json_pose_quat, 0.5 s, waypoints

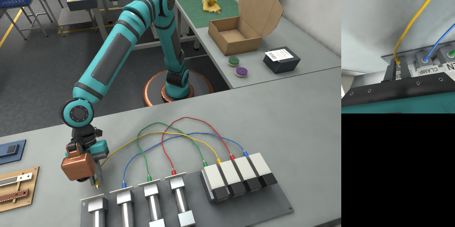R 884 -228 52, 64 21 -74, -31 95 0, 13. Camera 1035 35 625, -60 -6 -80, -7 100 -3
{"arm": {"position": [0.884, -0.228, 0.052], "rotation": [0.356, -0.146, 0.921, 0.057], "gripper": 0.013}}

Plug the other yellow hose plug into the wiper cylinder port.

{"arm": {"position": [0.900, -0.221, 0.051], "gripper": 0.000}}
